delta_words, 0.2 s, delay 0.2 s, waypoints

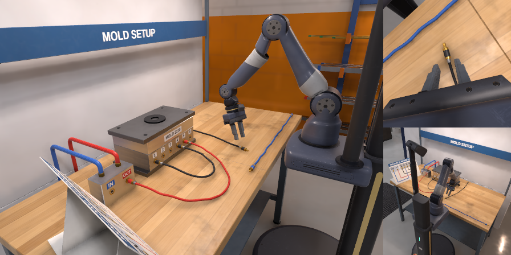R 216 524 1121, 23 93 -28, -78 0 -62, 34. Base. Camera 588, -1 39 92, 100 3 0

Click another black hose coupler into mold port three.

R right 1 down 3 tipaway 0 B500500500
